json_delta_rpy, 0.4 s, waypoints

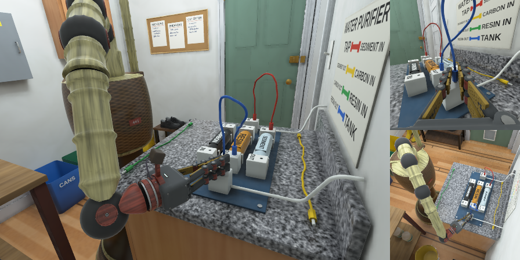R 706 -90 95, 26 97 1, 97 -26 2, 14. Base. Camera 955 -459 357, -62 70 -36, 76 64 -6

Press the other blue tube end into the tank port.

{"arm": {"position": {"x": -0.5, "y": 0.7, "z": -13.5}, "rotation": {"roll": -0.2, "pitch": 0.1, "yaw": -0.2}, "grip": 0.00}, "base": {"forward": 0.1, "left": -0.1, "turn_left": 0.0}}
